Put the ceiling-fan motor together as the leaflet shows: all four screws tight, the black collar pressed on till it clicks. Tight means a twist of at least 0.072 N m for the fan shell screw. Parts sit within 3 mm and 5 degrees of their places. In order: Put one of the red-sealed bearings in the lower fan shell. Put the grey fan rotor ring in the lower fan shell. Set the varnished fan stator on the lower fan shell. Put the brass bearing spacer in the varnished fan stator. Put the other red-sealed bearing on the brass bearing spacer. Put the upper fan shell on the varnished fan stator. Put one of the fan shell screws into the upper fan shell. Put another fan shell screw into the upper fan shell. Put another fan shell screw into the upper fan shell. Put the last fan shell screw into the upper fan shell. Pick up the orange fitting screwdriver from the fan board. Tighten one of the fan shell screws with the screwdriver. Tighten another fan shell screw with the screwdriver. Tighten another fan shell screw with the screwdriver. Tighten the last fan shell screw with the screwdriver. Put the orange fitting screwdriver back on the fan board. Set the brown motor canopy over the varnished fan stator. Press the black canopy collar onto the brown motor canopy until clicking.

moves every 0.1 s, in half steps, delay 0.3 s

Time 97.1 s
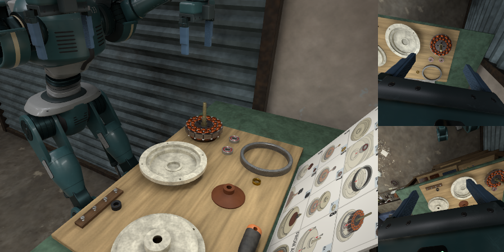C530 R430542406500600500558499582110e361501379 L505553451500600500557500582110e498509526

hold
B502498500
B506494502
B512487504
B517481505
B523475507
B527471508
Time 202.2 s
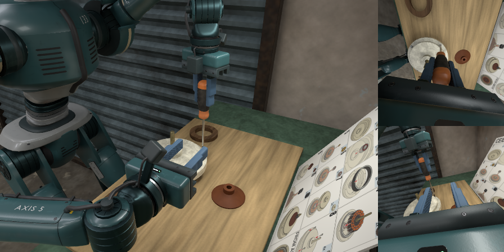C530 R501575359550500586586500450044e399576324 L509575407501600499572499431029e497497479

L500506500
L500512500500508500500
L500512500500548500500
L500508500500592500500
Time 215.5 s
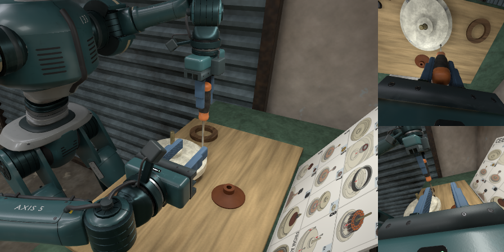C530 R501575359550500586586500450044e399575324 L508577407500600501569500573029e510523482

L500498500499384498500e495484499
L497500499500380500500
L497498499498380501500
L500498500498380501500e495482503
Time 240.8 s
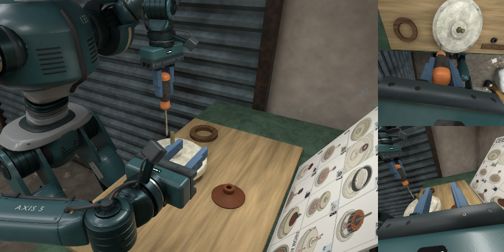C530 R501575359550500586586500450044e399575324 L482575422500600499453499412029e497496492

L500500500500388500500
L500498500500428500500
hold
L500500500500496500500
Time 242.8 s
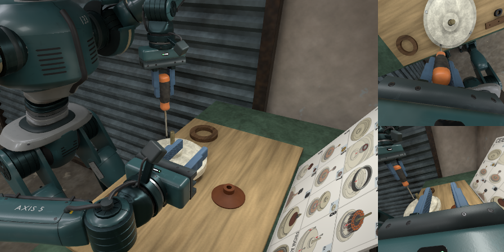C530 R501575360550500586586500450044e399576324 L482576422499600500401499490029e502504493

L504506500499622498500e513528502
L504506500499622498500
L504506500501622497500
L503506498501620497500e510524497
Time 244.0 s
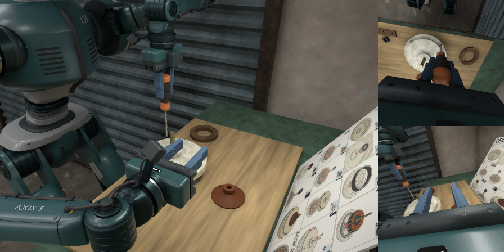C530 R501575360550500586586500450044e399575324 L482576422500600501573500568029e509518492

L503492501499458498500e495484503
L503494501499408498500e492476502
L500498500499386498500
L500500500498380501500
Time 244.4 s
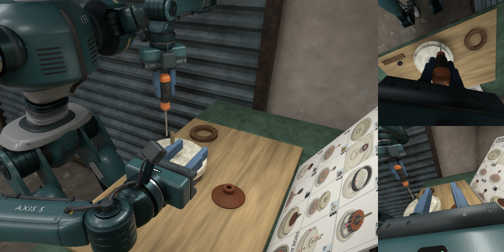C530 R501575359550500586586500450044e399575324 L482576422500600500585500553029e509519493

L500498500498378501500e493480504
L501498502498380501500
L498500501498380501500e489472504
L498500501498380501500
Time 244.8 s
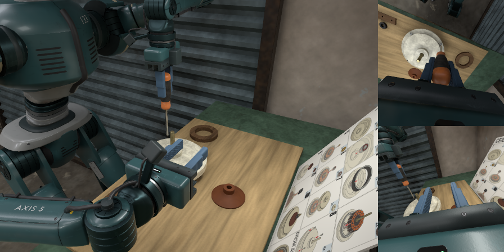C530 R501575360550500586586500450044e399575324 L483575422500600501517499599029e507515493

L498500501498380501500
L498500501498380501500e488474503
L498500501500380500500
L497498499500380500500
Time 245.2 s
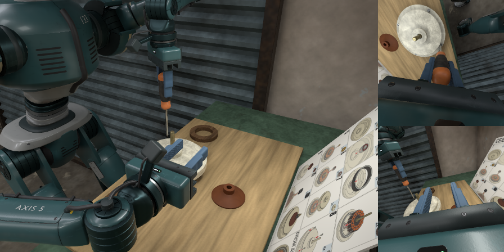C530 R501575359550500586586500450044e399575324 L482575422499600500428499569029e505510493

L499500498500380500500e484470500
L500500500497380499500
L498498501497380499500
L497498499498380501500e479468496
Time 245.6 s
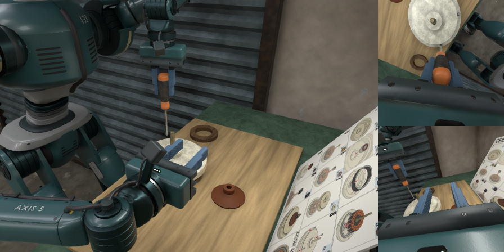C530 R501575359550500586586500450044e399576324 L482575422499600500400499501029e502504493

L499500498501380502500
L499500498500380500500
L499500498500380500500e473462490
L498500501498380501500
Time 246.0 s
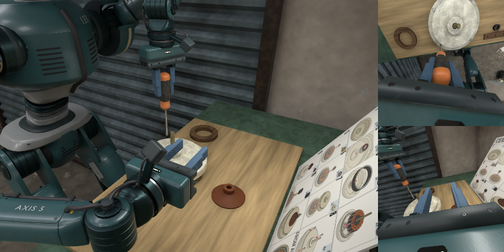C530 R501575360550500586586500450044e399576324 L482575422499600499435499424029e498497493

L499498498500380500500
L499500498500388500500
L499500498500428500500
hold
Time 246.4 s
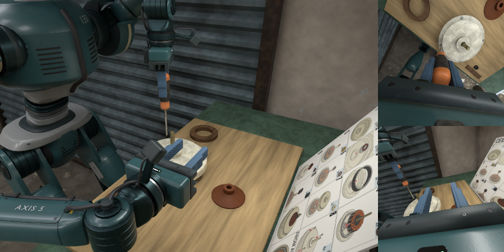C530 R501575359550500586586500450044e399575324 L482575422500600499516499401029e492490491

L501500502500496500500
hold
hold
L500506500
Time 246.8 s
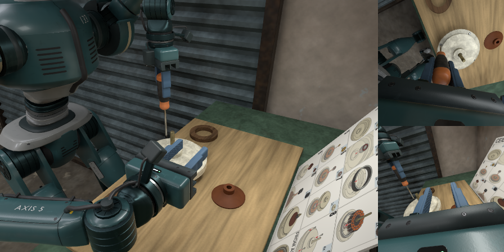C530 R501575359550500586586500450044e399575324 L482575422500600499546499411029e490487490

L500512500500508500500
L500510500500548500500e513514502
L501508502500592500500e524528509
L503508501500616500500e532538511
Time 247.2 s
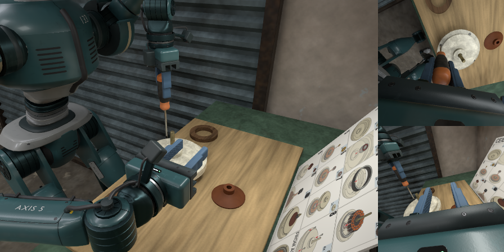C530 R501575360550500586586500450044e399575324 L482576422501600499544499410029e490488489

L503508501500620500500e532540511
L503508501500622500500e531540509
L503508501500622500500e528538509
L503508501500622500500e525536506
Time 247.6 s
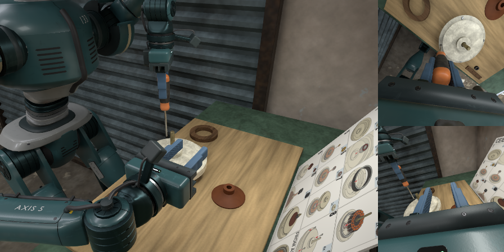C530 R501575360550500586586500450044e399576324 L482576422500600500473500404029e495494491

L503506501499622498500e522536506
L503506501499622498500
L504506500500622500500
L504506500500622500500e517530501
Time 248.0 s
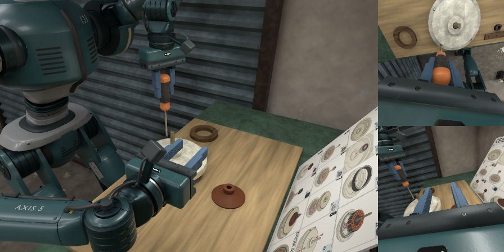C530 R501575359550500586586500450044e399576324 L482576422499600500409499459029e500501493

L504506500499622498500
L503506501499622498500
L504506500501622497500e512526500
L503506498501622497500
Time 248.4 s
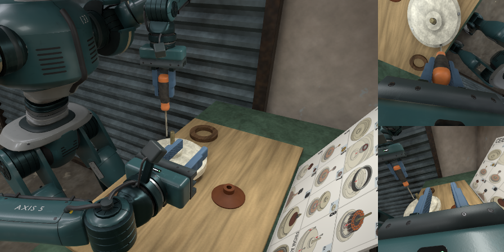C530 R501575359550500586586500450044e399575324 L482576422499600500415499552029e504507493

L503506498501622497500
L504506500502622499500e511522498
L504506500502622499500
L503506498501622497500
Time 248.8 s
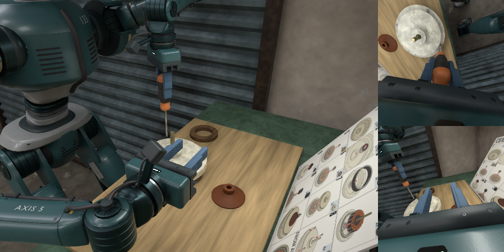C530 R501575360550500586586500450044e399576324 L482576422500600501474499596029e506512493

L503506498501622497500e508522498
L504506500501622497500
L504506500501612497500
L503500501501574497500
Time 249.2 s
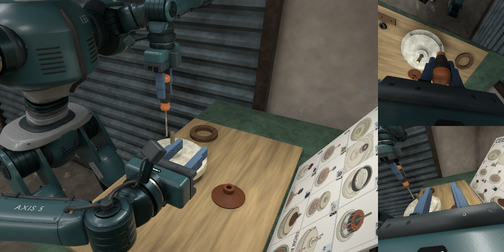C530 R501575359550500586586500450044e399575324 L482576422500600501557499582029e508517492

L503494501501522497500e498494501
L503492501499458498500
L503494501499408498500
L500498500500386500500e493476500
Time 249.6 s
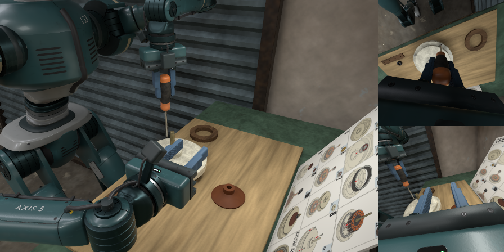C530 R501575359550500586586500450044e399576324 L482576422500600500589500546029e509519493

L500500500498382501500
L500498500498382501500e490474503
L498500501498380501500
L500498500498380501500
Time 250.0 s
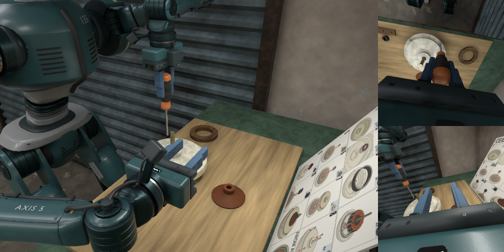C530 R501575359550500586586500450044e399575324 L482576422500600501528499596029e507515493

L500500500498380501500e489478502
L498500501500380500500
L498500501500378500500e486470499
L498498501498380501500
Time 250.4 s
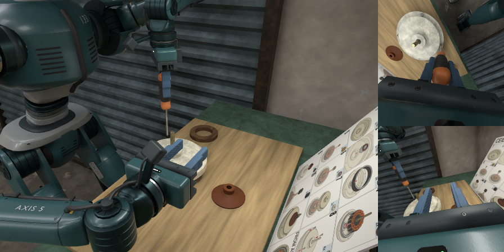C530 R501575359550500586586500450044e399575324 L483576422499600500445499583029e506510493

L498498501498380501500
L497500499500380500500e483470499
L497500499500378500500
L499498498499380498500
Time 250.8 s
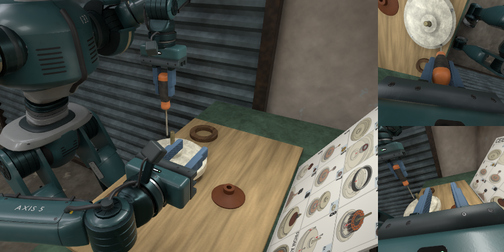C530 R501575360550500586586500450044e399575324 L482575422499600500403499523029e503505494

L500500500498380501500e479466496
L499500498498380501500
L497500499500380500500
L497500499500380500500e471464490
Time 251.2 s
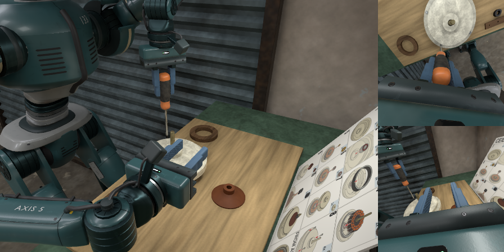C530 R501575359550500586586500450044e399575324 L482576422499600499420499440029e499498493

L500500500500380500500
L500498500500380500500
L499498498500388500500
L499500498500428500500
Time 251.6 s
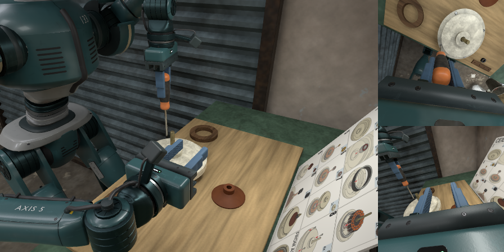C530 R501575360550500586586500450044e399576324 L482576422500600499494499400029e493491491

L500500500500472500500
hold
hold
L500506500
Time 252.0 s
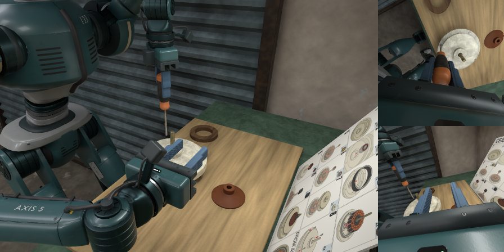C530 R501575359550500586586500450044e399576324 L482576422500600500546499411029e489486489

L500514500500508500500e501500495
L500512500500548500500
L500508500500592500500
L501508502500616500500
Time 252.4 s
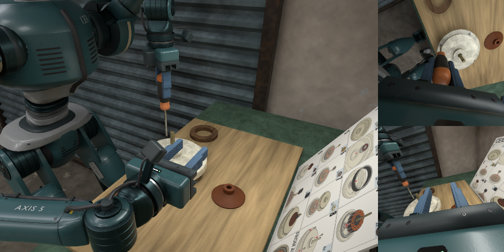C530 R501575359550500586586500450044e399575324 L482576422500600500544499410029e489486489

L501508502500620500500
L503508501500622500500e529538510
L503508501500622500500e527536510
L504508502500622500500e526536508
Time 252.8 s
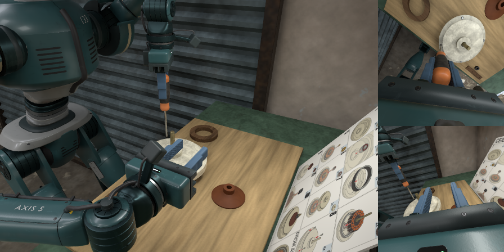C530 R501575360550500586586500450044e399575324 L482576422500600500463500407029e495493491

L504506502500622500500e523536507
L503506501500622500500
L504506500499622498500
L504506500499620498500e517530501
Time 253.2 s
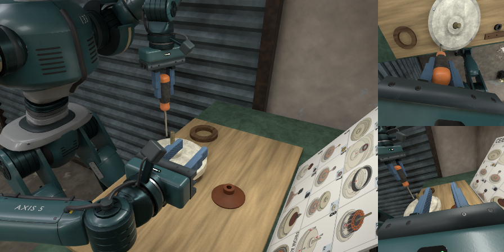C530 R501575359550500586586500450044e399575324 L482576422499600500409499458029e500500493

L504506500499622498500
L504506500501622497500
L504506500501620497500e512524500
L504506500502622499500
